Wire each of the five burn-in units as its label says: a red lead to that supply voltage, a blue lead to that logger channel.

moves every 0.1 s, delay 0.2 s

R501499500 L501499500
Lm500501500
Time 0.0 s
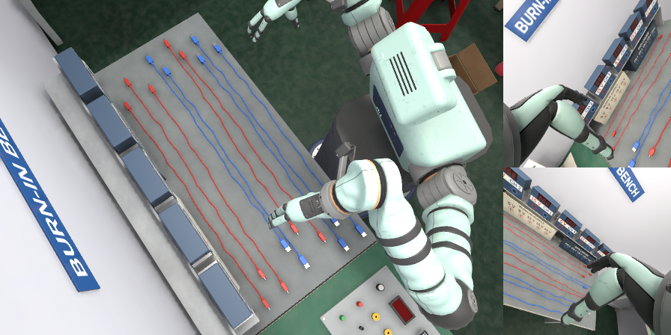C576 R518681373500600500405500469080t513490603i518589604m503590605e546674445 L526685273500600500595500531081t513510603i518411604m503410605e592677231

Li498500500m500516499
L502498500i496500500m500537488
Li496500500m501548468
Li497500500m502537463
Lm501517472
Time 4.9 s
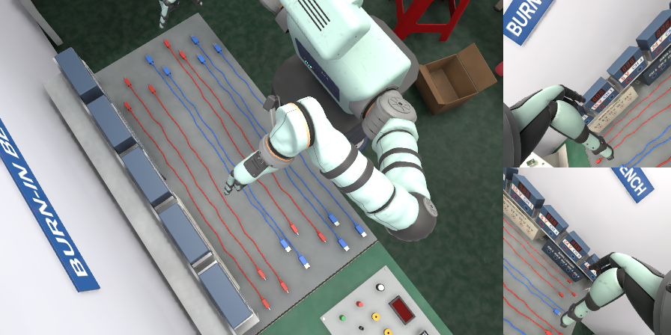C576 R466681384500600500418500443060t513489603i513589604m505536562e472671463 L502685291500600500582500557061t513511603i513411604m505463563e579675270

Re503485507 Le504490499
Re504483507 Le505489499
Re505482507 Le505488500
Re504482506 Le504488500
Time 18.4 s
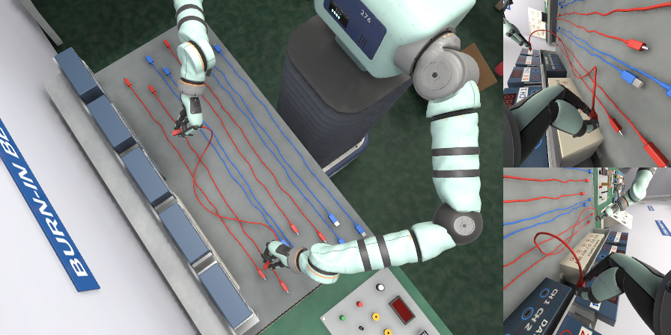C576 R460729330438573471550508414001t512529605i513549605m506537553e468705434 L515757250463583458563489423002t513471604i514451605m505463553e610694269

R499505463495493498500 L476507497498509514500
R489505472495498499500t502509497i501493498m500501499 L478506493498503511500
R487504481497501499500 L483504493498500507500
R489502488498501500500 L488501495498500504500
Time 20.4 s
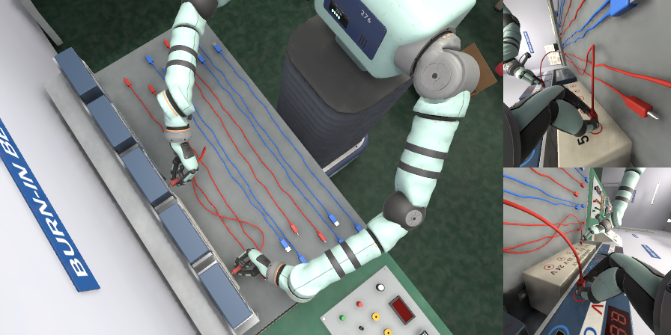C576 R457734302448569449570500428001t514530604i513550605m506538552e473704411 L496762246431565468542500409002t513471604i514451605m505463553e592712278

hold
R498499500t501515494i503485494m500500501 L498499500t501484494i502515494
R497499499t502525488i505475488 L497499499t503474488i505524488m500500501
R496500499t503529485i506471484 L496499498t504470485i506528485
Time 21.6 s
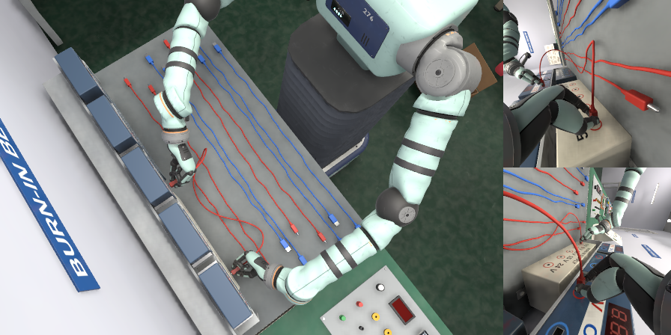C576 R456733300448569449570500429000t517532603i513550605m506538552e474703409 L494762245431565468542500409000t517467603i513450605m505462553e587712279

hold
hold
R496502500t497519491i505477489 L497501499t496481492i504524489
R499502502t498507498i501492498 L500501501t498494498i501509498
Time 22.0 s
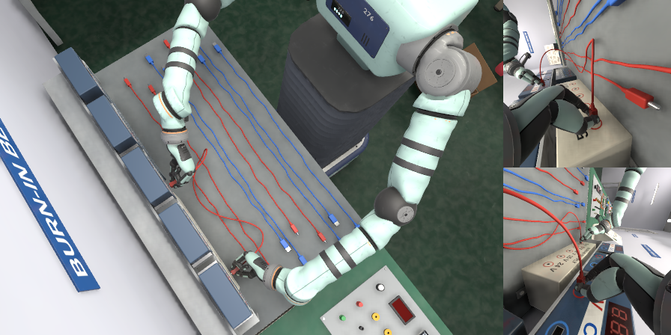C576 R455733300448569449570499429000t518533603i513550605m506538552e474703408 L494762245431565468542500409000t518467603i513450605m505462553e585712279

R500502502t500499500i500501500 L500501501t500501500i500499500
R500500502t501499500i500501500 L500500502
Rt501498500i500501500 L501499502t500501500i500499500
R502499503500501501500t501498500i500501500 L503499503500499501500t500502500i500498500
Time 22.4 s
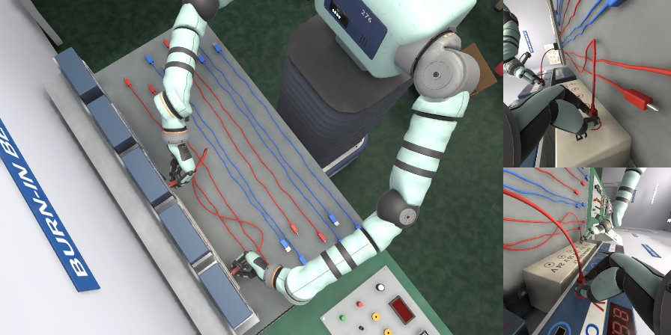C576 R456734301448569449570500428000t517532603i513552606m506538552e474703410 L494762245431565467543500409000t518468603i513448606m505462553e588712279

R507499505498505504500t500498500 L506499506499495503500
R512500507495508506500i500501499 L509499509497491504500i500498499e527506499
R515500507494510507500i500500499 L511499512497489505500t500501500i500500499e530506499
R514500507494510507500t498497501m500500502 L511499512497490505500t498503500m500502503
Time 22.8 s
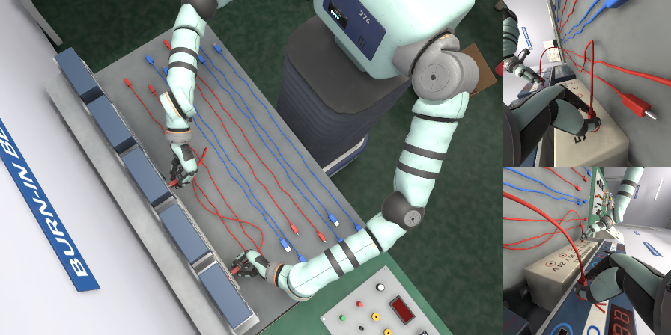C576 R457735301443566451566501425003t518530603i513554606m506538552e474704411 L495763246431563463547500412004t518470604i513446606m505462553e592714279

R508499504496506504500t497496501m500498506 L507499507498494504500t497504500m500501506
Rt496496501m500499507 Lt496503501m500500504
Rm500500504 Lt497502501m500500503
Rt498498500m500500502 Lt498501501m500500502
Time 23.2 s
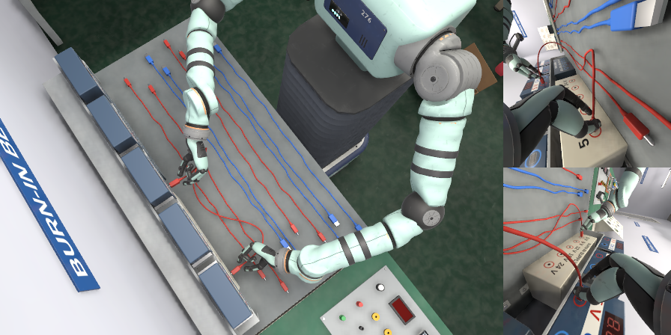C576 R461735303433558453557500418006t516527604i513554605m506537556e478713415 L499763249433557453557500418006t516473604i513446605m505464557e604715279

Rt498502500i500499500m500500504 L500498502t498498500m500500505
Rt498505500i500497500 Lt499495500i500503501
R502498503t499504500 L501497502t499495500
R501498502t500504500i500496500 Lt500495500i500504500
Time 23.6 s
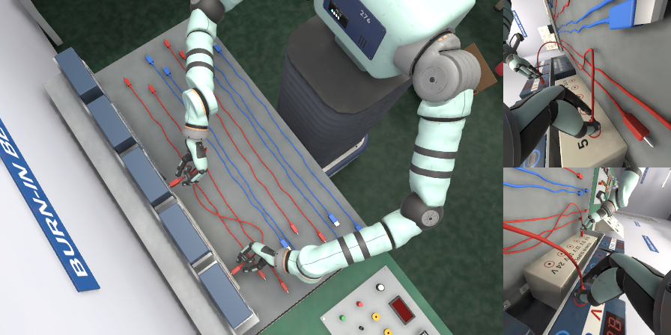C576 R461735303433558453557500418006t513526604i513554605m506536560e478713415 L499763249433557453557500418006t513474604i513446605m505464560e604716279

R499498501t500503500i500496500 L499498501t500498500i500505500
R499499500t500503500 Lt500495498i501506498
R498499500t500500499i500499500 L499498500t499499500i500502500
R497498500t501505499i501496499m500500499 L499498499t500496499i501504499
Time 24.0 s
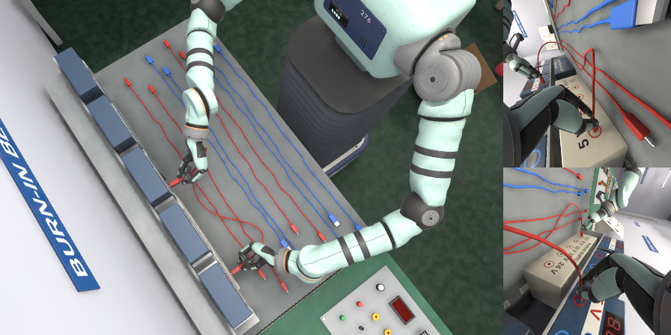C576 R461735303433558453557500418000t513530604i513550605m506537562e478713415 L499763249433557453557500418000t513469605i513451606m505464562e604716279

R496497500t501511496i502490496m500500497 L498497498t501490497i502510497m500500498
R494497499t501512496i502489496 L496497497t502484494i503517493m500500497
R492497498t500512495i502488495m500500497 L495498495t502483493i503517492
R490498497t500513495i502487495m500500497 L493498494t501484493m500500497
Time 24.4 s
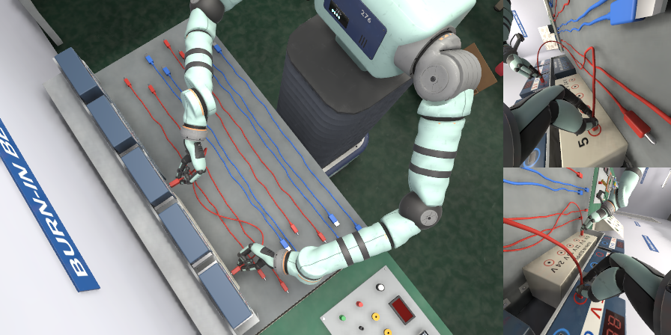C576 R460734303433558453558500418000t514533604i514548605m506537561e477713414 L498763248433557453557500418000t514467604i514453605m505464562e603716279

R487500495t500514494i502486494 L490498493i503516493m500500497
R486502495m500500497 L489499492
R486503495500501501500 L489501491i503516493m500500497
R486503494m500500497 L490502492
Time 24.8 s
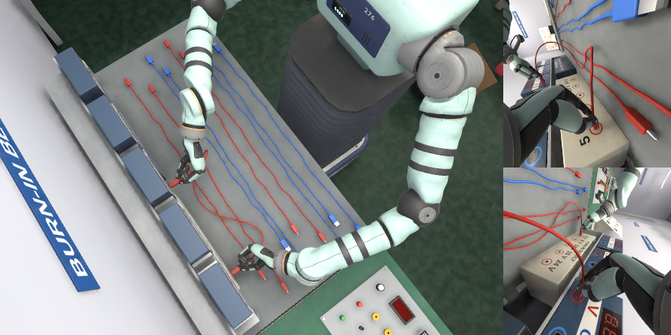C576 R459733302434558452558500419000t515534603i515547604m506537557e477711413 L498762248432557454557500418000t514466603i514454605m505463558e600716279

hold
Lm500500498
Rm500501498
R486504496t499512495 L492501495t500486494
R492503500t498507497i500492496m500500501 L497501498t500492497i501510496m500500501
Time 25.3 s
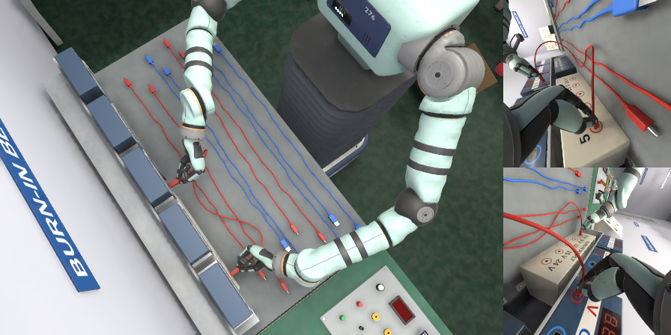C576 R459733302433558453558500419000t516535603i515546604m506537554e477711413 L497762247432557454557500418000t514465603i514454605m505463555e599716279

R498503504t498497500i499500499m500499506 L502501501t499504500i499499499m500502503
R500503505t497490502i498507501m499500507 L502501502t499512501i499491500m500500506
R500500504t498488502i499508502m500500505 Lt499513501i499490500
R501498503t498489502i498508502m500500502 Li499489501
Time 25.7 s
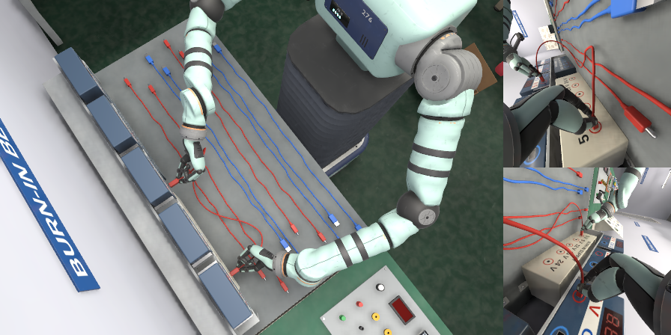C576 R459734303433558453558500418000t515535603i514547604m506537555e477712414 L498762247433557453557500418000t514466603i514453605m505464555e601716279

Rt499495500m500500502 Lt500505501m500500502
Rt500499500 L501498502t500501500i500499500m500500502
R502498501i500499500m500500502 Li500501500
R503498501
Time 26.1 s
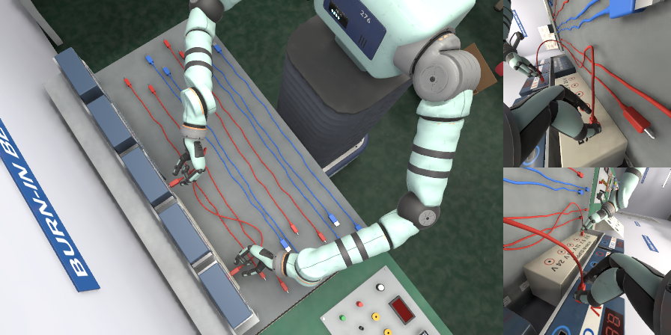C576 R459734303433557453557500418010t512523605i512555606m506537560e477713415 L498763247433557453557500418013t513478605i513442605m505463560e602716279

R503499501t500501500 Lm500500501
hold
hold
hold
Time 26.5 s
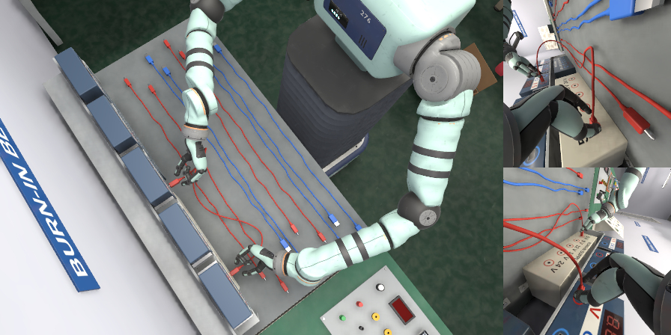C576 R460734303433557453557500418009t513524604i512555606m506537562e477713415 L498763247433557453557500418012t513478604i513443605m505464562e602716279

R502498502t500505500i501493500
hold
R501499502t500505500i501493500
R500499501t500505500
R499499500t500504499i501494498
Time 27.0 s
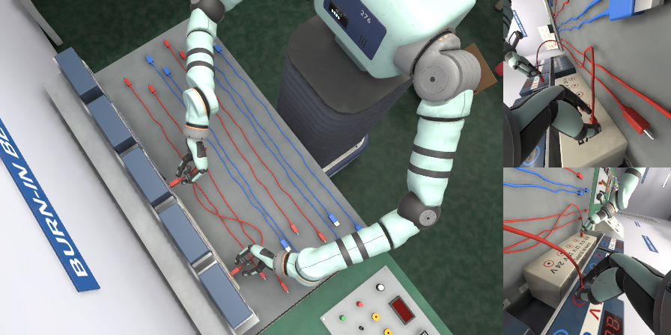C576 R461734303433557453557500418002t513528605i513549606m506537562e478713415 L498763247433557453557500418012t513478604i513443605m505464562e602716279

R498498500t500502500i500499499
R497498500t500502500
R495498500
R494498499t500503500
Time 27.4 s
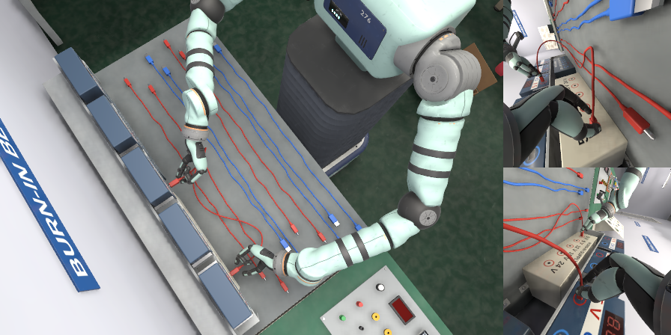C576 R460735303433557453557500418000t513530605i514547605m506537562e478713414 L498763247433557453557500418012t513478604i513443605m505464562e602716279

R492498498i500499500
R490498497t498503499
R488499496t497503499
R490500495t495504498i500496499
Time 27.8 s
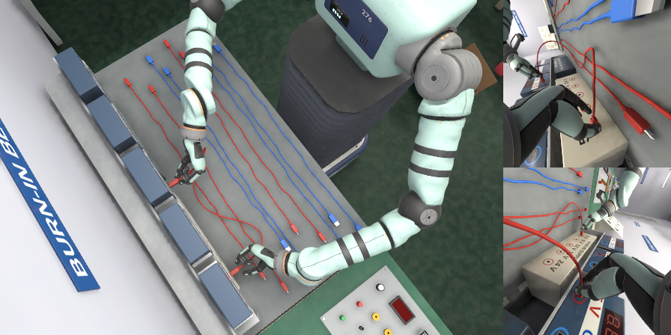C576 R459734303433557453558500418000t516530605i513549606m506537562e477712414 L498762248433557453557500418012t513478604i513443605m505464562e602716279

R495499498t497505498i501494499
hold
Rt498506498i501493498
R500498502t499506498i501492497
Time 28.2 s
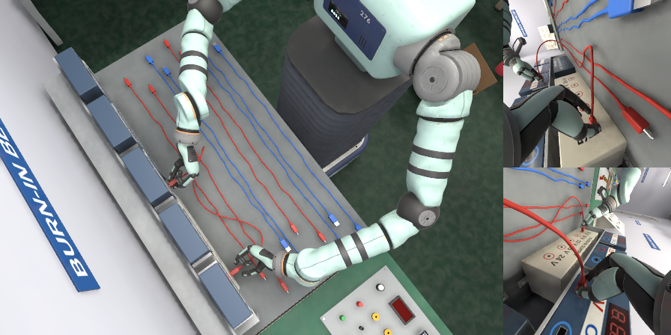C576 R455734301433558453557500418001t512530605i513551607m506537562e476710412 L498763247433557453557500418012t513478604i513443605m505464562e602716279

Ri501491497
Rt500507498
Rt500503498i501494497
Rt500499499i500499498
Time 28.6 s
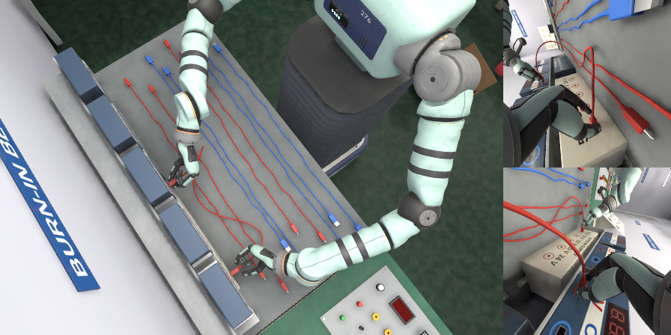C576 R455734301433557453557500418001t511530605i513550606m506537562e476710412 L498763247433557453557500418012t513478604i513443605m505464562e602716279

Rt500498499i500499497
Rt501497499i500500498
hold
Rt501497500i500500499
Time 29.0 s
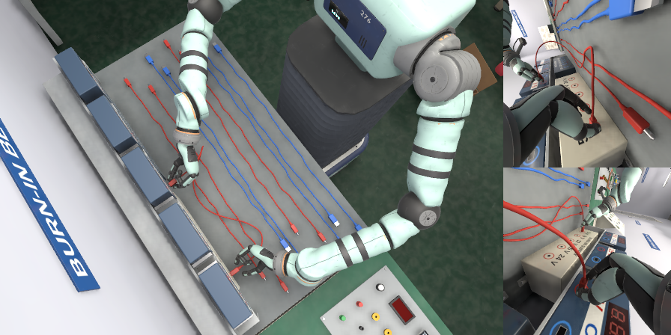C576 R455734301433557453557500418003t512528604i513551604m506537562e476710412 L498763247433557453557500418012t513478604i513443605m505464562e602716279

Rt501498501i500501500
R501498502
R502498502t500499501i500501501
Ri500501501
R502499503i500501501
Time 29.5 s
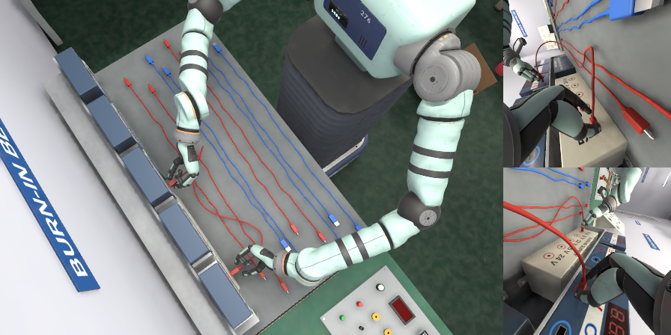C576 R455734301433557453557500418006t513525604i513552604m506537562e476710412 L498763247433557453557500418012t513478604i513443605m505464562e602716279

R505499505
R508499506
R510499507
R510499508
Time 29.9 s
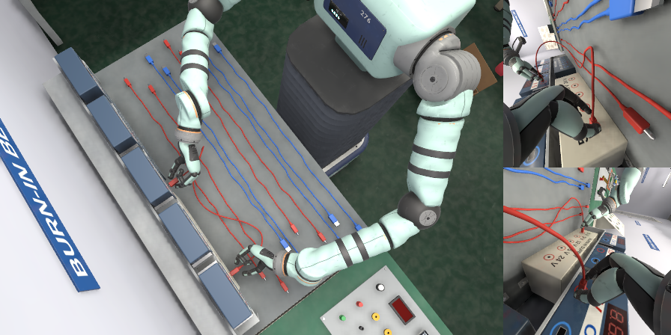C576 R457734302433557453557500418008t513524605i513554605m506537562e477711413 L498763247433557453557500418012t513478604i513443605m505464562e602716279

R506499506
hold
hold
R501497502t500504500i500499500
